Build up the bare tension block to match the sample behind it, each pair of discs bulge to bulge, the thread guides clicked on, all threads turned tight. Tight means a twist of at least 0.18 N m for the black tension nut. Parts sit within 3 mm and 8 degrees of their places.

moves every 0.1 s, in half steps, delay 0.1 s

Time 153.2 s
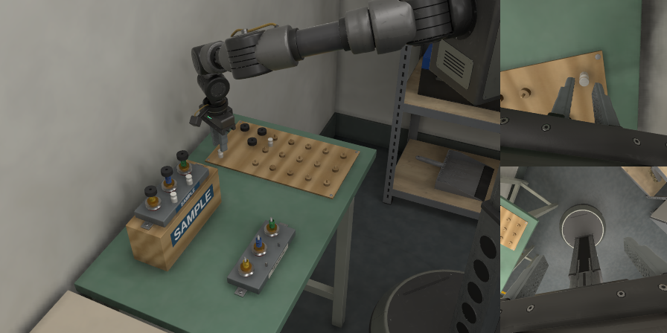C540 R643665627500600500593500537110e696585660 L467773599500600500438500579027e494672554

L502532499
L500520500
hold
L500502500
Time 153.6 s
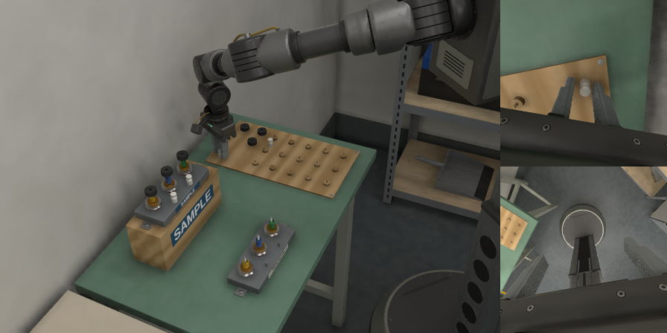C540 R642665627500600500593500537110e696585660 L467780599500600500438500579027e496676556

hold
L500500500500500500480
hold
hold
hold
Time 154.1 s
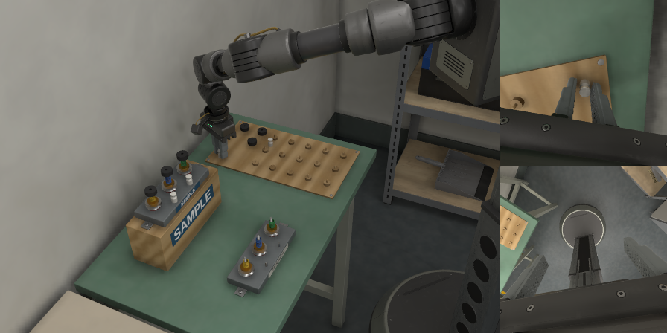C540 R643665627500600500593500537110e696585660 L467780599500600500438500579021e496676556

hold
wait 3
L500480500
L501458497
L505428491
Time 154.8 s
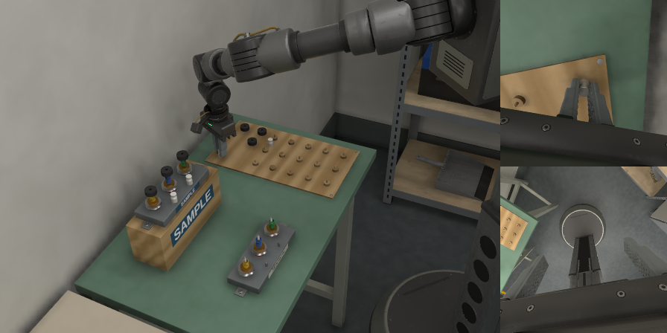C540 R642665627500600500593500537110e696585660 L467777599500600500438500579014e496676556

L513414481
L526418455
L542440428499498498500
L553464408499496498500
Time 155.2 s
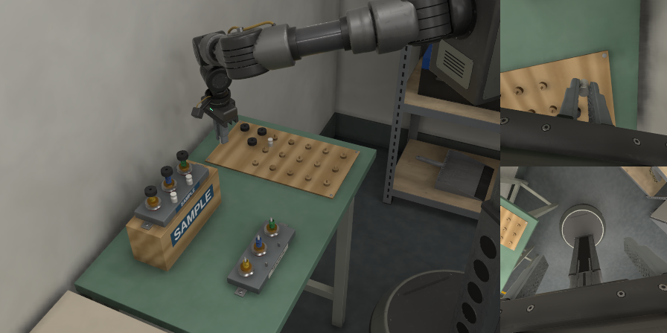C540 R643665627500600500593500537110e696585660 L471762593499600500438499579014e492667545

L557480402499494498500
L558492401499494498500
L557498397499494498500
L554500396
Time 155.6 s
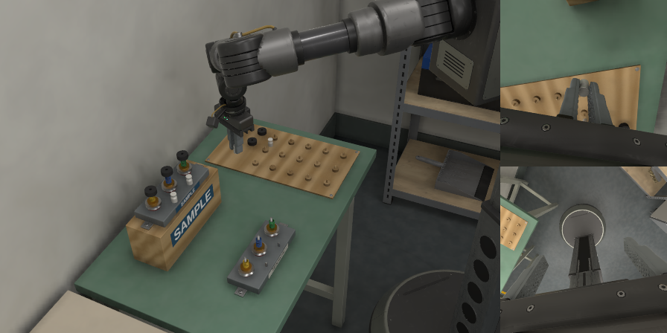C540 R642665627500600500593500537110e696585660 L482758574499600500435500576014e492659525

L548500393501496497500
L540500390502494499500
Re499500498 L533500388500494500500e527452424
L524500388499494498500
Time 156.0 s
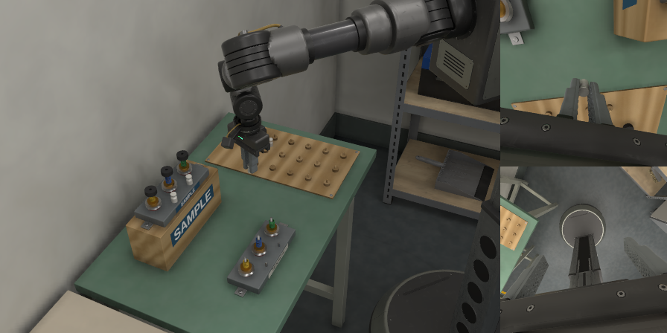C540 R643665627500600500593500537110e696585660 L491758552500600500433499574014e496650508

L517500387
L512500385500496500500
L512500385500494500500
L512500385500494500500
